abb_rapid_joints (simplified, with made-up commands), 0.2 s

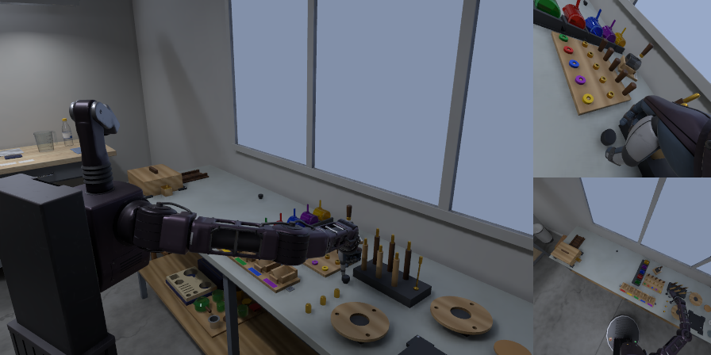R joints 72 61 -86 57 100 -40 -19, 583 -437 57, -1 0 -100, 99 15 -1, 25, tips 12 13 104, 13 65 105, 5 36 62, -9 34 56, -18 33 50. Torso joints 643. Base. Camera -476 -816 732, 80 51 -31, 53 -85 -2
MoveAbsJ [72.4,60.7,-86.1,57.2,100.4,-40.2,-18.8], v10, fine, tool0;
g_MoveTo 25.0;
Set_thumb [12.4,13.1,104.2];
Set_index [12.8,65.1,105.0];
Set_middle [5.2,36.4,62.4];
Set_ring [-8.6,33.8,55.6];
Set_little [-18.1,33.0,50.3];
Set_torso [642.7];
Set_base [0.0,0.0,0.0];

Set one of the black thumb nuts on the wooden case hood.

MoveAbsJ [71.9,60.6,-86.0,57.0,100.5,-39.7,-18.9], v20, fine, tool0;
g_MoveTo 24.7;
Set_thumb [12.5,13.0,104.2];
Set_index [12.7,65.3,105.0];
Set_middle [5.2,36.4,62.5];
Set_ring [-8.7,33.7,54.9];
Set_little [-17.8,32.8,49.6];
Set_base [0.0,0.1,0.0];
